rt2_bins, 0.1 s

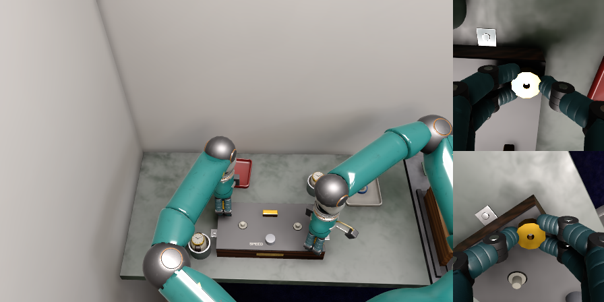R 376 -19 869, -1 1 -100, -50 87 1, 15, tips 0 -17 145, 12 16 146, -12 16 146. L 587 143 869, 0 0 -100, 87 -49 0, 16, tips 0 17 145, 12 -16 146, -12 -17 146. Base. Camera -27 391 1963, 56 -24 -79, -45 -89 -4

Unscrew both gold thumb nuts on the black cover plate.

0 128 129 128 130 127 173 254 128 128 128 128 128 128 128 128 128 128 128 128 128 128 174 252 128 128 128 128 128 128 128 128 128 128 128 128
